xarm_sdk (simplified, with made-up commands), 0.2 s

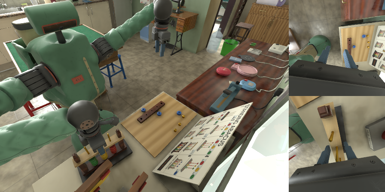R 581 -254 139, 0 0 -100, 95 -32 0, 44. L 527 280 312, 0 0 -100, 86 -51 0, 44. Camera 876 -355 675, -41 58 -70, 81 58 0
right.set_servo_cartesian([581.5, -254.4, 138.8, 179.9, 0.2, 71.1])
right.set_gripper_position(336)
left.set_servo_cartesian([526.6, 280.3, 311.9, 179.9, 0.0, 59.7])
left.set_gripper_position(339)

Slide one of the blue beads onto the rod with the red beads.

right.set_servo_cartesian([581.9, -254.2, 158.1, 179.9, 0.1, 71.1])
right.set_gripper_position(375)
left.set_servo_cartesian([526.7, 280.3, 311.9, 179.9, 0.0, 59.7])
